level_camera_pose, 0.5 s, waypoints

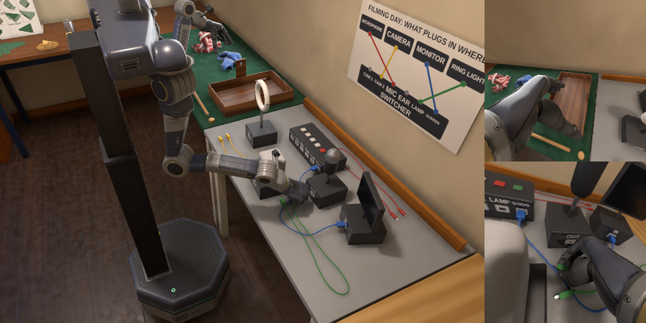R 191 990 901, 4 96 29, 99 0 -12, 6, tips 15 34 124, 24 55 125, 6 56 125, -10 40 65, -21 39 59. L -95 650 1513, 36 91 -21, -51 0 -86, 96, tips 15 12 123, 21 -106 124, 4 -106 125, -13 -107 122, -28 -104 102. Base. Camera 1011, -1 67 75, 100 1 0
R548748475504596529599500488006t500500500i500500500m500500500r500500500l500500500 L476662628536591479449500414096t500500500i500500500m500500500r500500500l500500500 B500500500

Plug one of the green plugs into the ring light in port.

R548739475504596529599500487000t506539479i495479489m499481489r500500495l501500496 L476662628537590478448500415096 B501500500
